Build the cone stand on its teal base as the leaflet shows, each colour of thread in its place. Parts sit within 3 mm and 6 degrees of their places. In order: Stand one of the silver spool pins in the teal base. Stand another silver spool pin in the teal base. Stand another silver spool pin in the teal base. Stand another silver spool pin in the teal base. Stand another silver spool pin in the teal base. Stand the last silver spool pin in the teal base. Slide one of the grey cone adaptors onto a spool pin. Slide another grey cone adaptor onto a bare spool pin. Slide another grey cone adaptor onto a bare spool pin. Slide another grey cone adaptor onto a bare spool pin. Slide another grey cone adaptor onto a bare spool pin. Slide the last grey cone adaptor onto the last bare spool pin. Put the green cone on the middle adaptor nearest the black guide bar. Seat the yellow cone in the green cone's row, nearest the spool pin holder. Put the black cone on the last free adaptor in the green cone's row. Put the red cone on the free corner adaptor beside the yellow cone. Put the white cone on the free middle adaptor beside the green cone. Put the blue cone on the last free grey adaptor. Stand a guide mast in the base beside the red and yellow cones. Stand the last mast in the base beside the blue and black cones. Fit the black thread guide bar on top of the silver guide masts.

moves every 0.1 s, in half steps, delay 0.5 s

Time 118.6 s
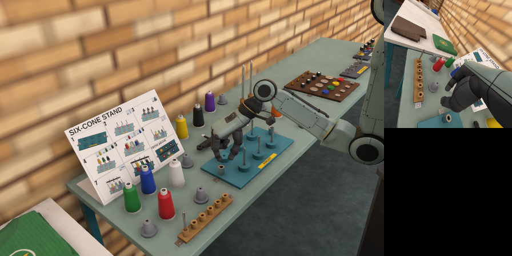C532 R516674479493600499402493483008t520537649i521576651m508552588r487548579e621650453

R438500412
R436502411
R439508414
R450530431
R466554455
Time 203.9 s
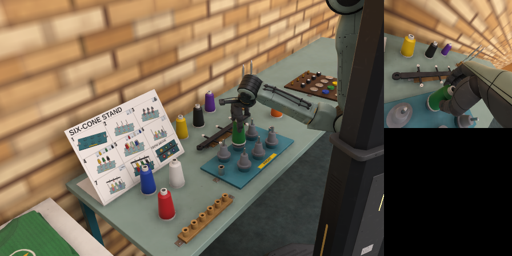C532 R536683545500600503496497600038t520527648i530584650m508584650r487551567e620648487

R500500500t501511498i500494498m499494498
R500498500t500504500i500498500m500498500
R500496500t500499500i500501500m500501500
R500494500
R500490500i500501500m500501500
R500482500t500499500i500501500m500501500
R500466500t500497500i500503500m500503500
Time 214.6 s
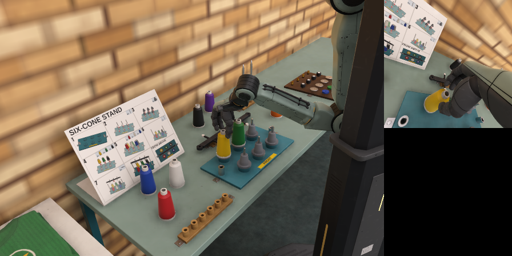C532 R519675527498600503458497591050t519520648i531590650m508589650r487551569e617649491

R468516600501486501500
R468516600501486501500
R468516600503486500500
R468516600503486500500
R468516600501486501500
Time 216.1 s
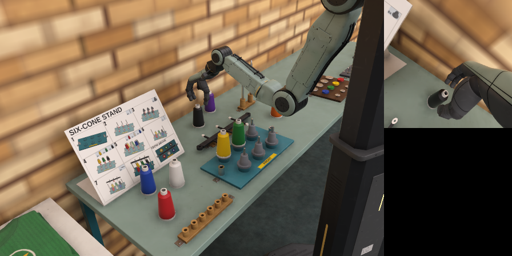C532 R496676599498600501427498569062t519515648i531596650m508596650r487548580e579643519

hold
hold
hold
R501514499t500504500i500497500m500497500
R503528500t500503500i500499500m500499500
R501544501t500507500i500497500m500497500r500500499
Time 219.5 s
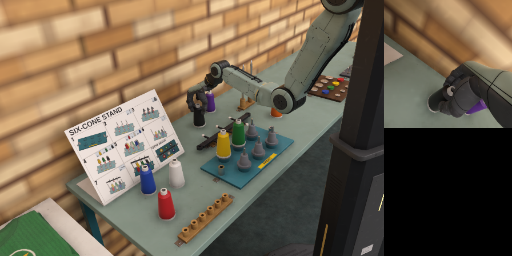C532 R494692604497600502427497568039t520524648i531581650m509582650r486548576e578642521

R585444494i499491498r500501497
R583446493
R582448494r500502499
R576452494
R564458496
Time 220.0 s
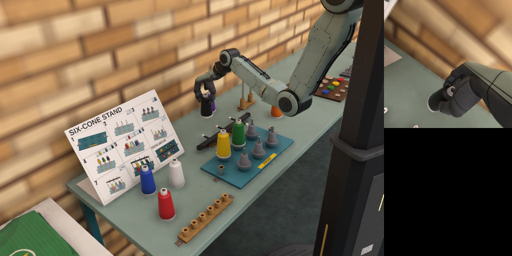C532 R506678603497600503427496568038t519524648i531581650m508582650r486549571e584644518

R554466497
R540476497
R525484497
R513492499
hold
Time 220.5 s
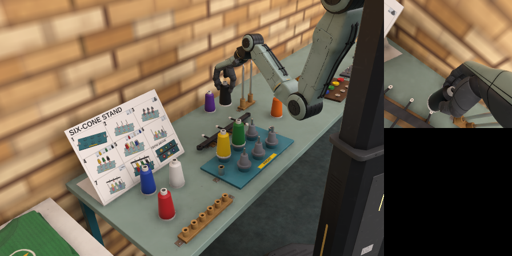C532 R528664601497600503427496568038t519524648i531581650m508582650r486552568e592647515

hold
hold
R500498500 B497500500
R500498500 B487500500
B474500500
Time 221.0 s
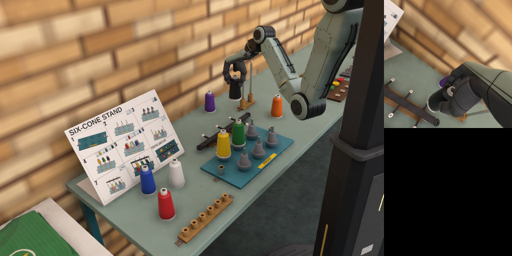C532 R538658600497600502426496568038t519524648i531581650m508582650r486552568e594647515

B463500499
B454500499
B449500499
B449500499
B453500499
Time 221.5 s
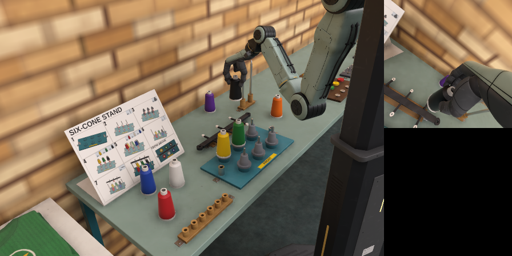C532 R539658598498600501426497568038t519524648i531581650m508582650r486552568e596647510

B460500499
B471500499
B484500500
hold
R497504509499500499500
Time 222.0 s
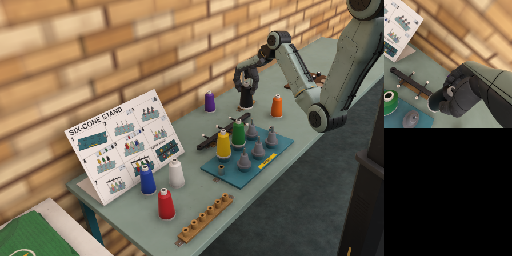C532 R549658575497600502427497568038t519524648i531581650m508582650r486552568e604647490

hold
hold
hold
hold
hold
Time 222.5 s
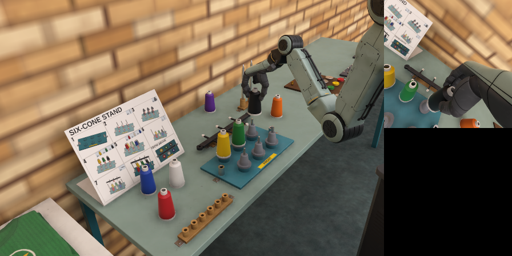C532 R554657562497600502427496568038t519524648i531581650m508582650r486552568e609647478

hold
R499506501
R499512499
R497518497
R499524499
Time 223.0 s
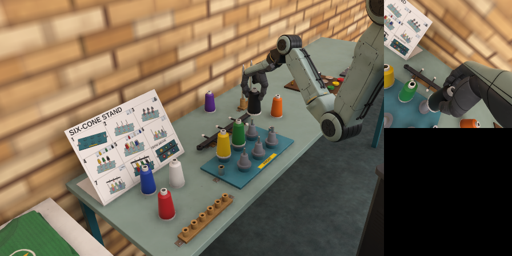C532 R554658563498600502427497568038t519524648i531581650m508582650r486552568e609647478

R497522500
R499514501
R500506500
R501502499
hold
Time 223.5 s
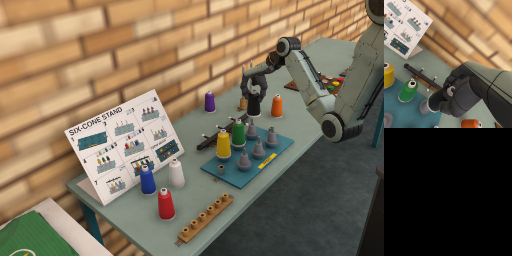C532 R553660563498600502427497568038t519524648i531581650m508582650r486552568e609647477

hold
hold
R497500500
R496502501
R496506501
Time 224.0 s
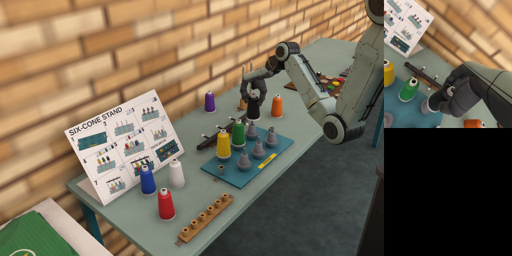C532 R553664563498600502427497568038t519524648i531581650m508582650r486552568e610647475

R497514500
R500526500
R500536500
R501544499
R500548500
R500546500
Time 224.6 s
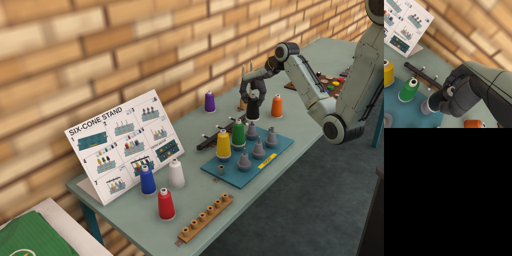C532 R552665564498600502427497568038t519524648i531581650m508582650r486552568e610647475

R500542500
R500532500
R500522500
R501512499
R501506499
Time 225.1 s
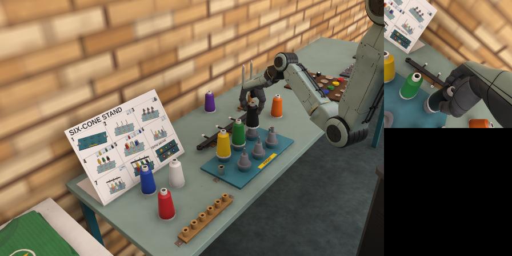C532 R552676564498600502427497568038t519524648i531581650m508582650r486552568e612648472

hold
hold
Rt502513498i499493498m500495498
R500498500t501504500i500498500m500498500
R500496500t500499500i500501500m500501500
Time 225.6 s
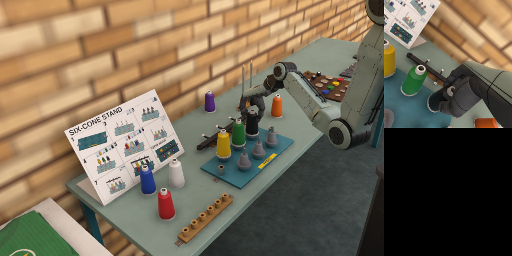C532 R552684564498600502427497568038t519524648i531581650m508582650r486552568e613649469

R500494500
R500490500i500501500m500501500
R500482500t500499500i500501500m500501500
R500466500t500497500i500503500m500503500
R499450499t500494500i500508500m500508500r500498503
R490436490500502500500t500492500i500513500m500511500r500497507
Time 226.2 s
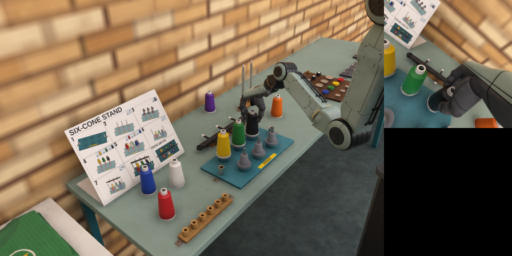C532 R553683564498600502427497568041t519522649i531582650m508583650r486552568e613649469

R477434475500506500500i500511500m500510500r500497508
R459458451500510500500t500497500r500498507
R442486428499512499500t501500500r500499505
R433502417500514500500t501502500
R433508417500514500500r500500502
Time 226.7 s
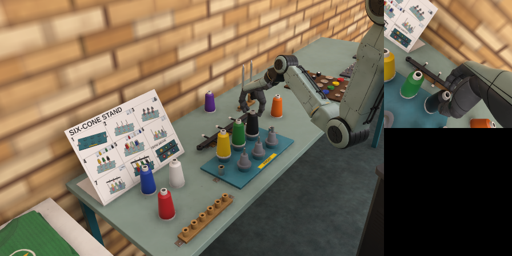C532 R552674563498600502427497568050t519518649i531587650m508589650r486551569e612648471

R433510417499514501500t500501500
R434510418499514501500
R434510418499514501500
R433510417499514501500
R432510418500512500500
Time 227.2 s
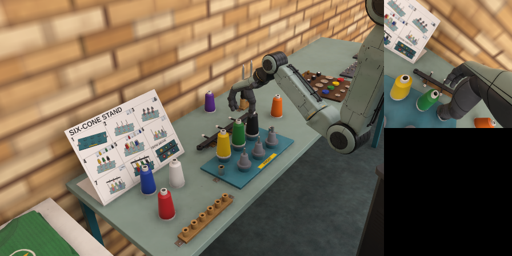C532 R538667546498600503435497576062t520515649i531596650m508597650r486548579e611649466

R433508420500512500500
R434508418497514500500
R434508418497514500500
R433508420499514501500
R432510418499514501500
